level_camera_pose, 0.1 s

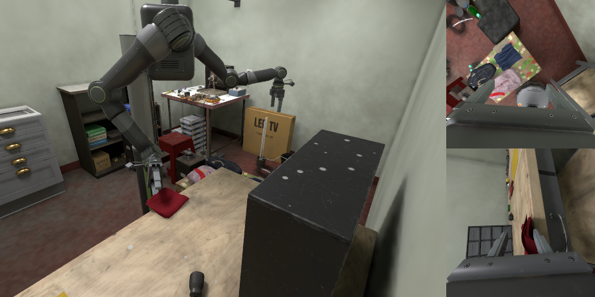R -216 494 658, 33 24 -91, -22 96 17, 54. L 336 389 1405, 0 100 0, 13 0 -99, 110. Camera 534, 1 44 90, 100 -3 0
R446623414533524409478596517054 L584597601500600500513500401110

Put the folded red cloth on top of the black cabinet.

R446624414533524409478596517014
